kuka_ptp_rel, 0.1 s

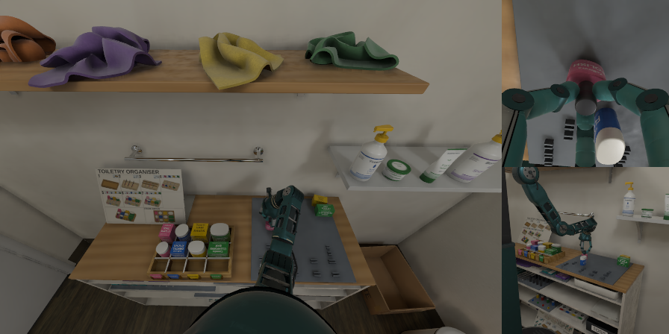R joints 12 28 73 40 -96 100, 543 -26 79, 0 0 -100, -26 -97 0, 16, tips 0 -16 152, 15 8 152, -14 8 152. Torso joints 726. Base. Head 8 44. Camera 111 11 845, 71 10 -69, 14 -99 0

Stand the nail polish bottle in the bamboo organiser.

GRIP(0.5)
SET_index({index_x 0.2, index_y -0.4, index_z 1.2})
SET_middle({middle_x -0.2, middle_y -0.4, middle_z 1.1})
